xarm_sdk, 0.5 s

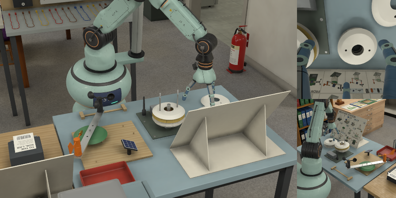R 425 326 122, 1 1 -100, 50 87 1, 142, tips 0 -82 147, 71 41 146, -71 41 147. Base. Camera 1753 -447 979, -81 32 -49, 37 93 0
arm.set_servo_cartesian([424.6, 326.1, 122.4, 179.2, 0.4, 150.3])
arm.set_gripper_position(850)
arm.move_thumb(0.0, -81.8, 146.7)
arm.move_index(71.0, 40.9, 146.5)
arm.move_middle(-70.7, 40.8, 147.1)
base.move(0.0, 0.0, 0.0)

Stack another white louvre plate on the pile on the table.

arm.set_servo_cartesian([411.7, 202.1, 196.9, 179.6, 0.2, 150.3])
arm.move_index(71.0, 41.3, 146.5)
arm.move_middle(-71.4, 40.9, 147.2)
base.move(-0.1, 0.0, 0.0)
